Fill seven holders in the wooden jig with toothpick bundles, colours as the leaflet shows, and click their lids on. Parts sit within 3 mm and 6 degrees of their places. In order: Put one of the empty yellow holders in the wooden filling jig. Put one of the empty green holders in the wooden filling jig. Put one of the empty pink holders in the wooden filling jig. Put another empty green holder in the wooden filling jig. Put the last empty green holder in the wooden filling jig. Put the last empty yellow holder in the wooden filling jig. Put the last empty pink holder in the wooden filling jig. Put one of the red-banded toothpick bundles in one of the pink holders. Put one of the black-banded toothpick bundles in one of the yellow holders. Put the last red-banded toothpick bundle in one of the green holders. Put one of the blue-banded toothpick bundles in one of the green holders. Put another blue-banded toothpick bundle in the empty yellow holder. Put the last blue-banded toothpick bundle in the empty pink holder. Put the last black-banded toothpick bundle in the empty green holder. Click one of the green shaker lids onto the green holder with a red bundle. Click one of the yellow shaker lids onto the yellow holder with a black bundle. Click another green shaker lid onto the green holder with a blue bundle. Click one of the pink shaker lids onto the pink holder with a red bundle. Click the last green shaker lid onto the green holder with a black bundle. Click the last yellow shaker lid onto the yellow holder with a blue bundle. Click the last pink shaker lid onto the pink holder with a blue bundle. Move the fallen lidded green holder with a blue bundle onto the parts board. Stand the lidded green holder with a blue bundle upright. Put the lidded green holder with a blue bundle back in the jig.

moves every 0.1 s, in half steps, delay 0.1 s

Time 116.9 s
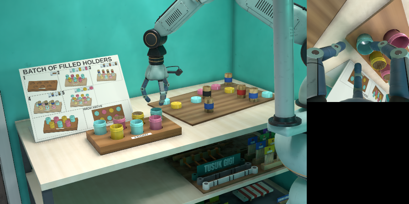C519 R502622613499600502435501424059t500463647i533519647m468519647e565506578

R590500561501506498500
R590500561500506500500
R592500562500508500500
R591500559499508497500
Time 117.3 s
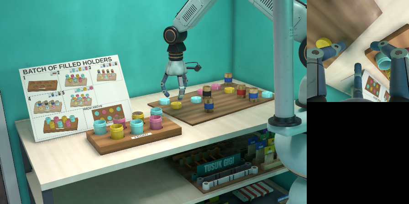C519 R522622627499600501431500428059t500463647i533519647m467519647e575502585

R589500558499508497500
R590500561501508498500
R592500562500508500500
R590500561500508500500
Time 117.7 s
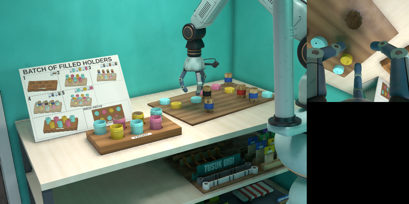C519 R542622640500600501427500432059t500463647i533519647m467519647e585500591

R590500561501508498500
R588500560501506498500
R590500561501506498500
R591500559499508497500
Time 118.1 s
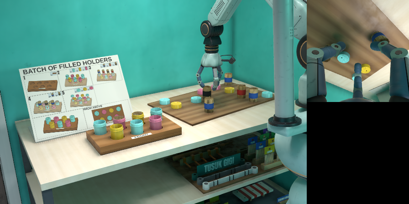C519 R561622653499600500423500436059t500463647i533519647m467519647e594500597

R590500561498508499500
R592500562500506500500
R588502560501504498500
R587506559501504498500
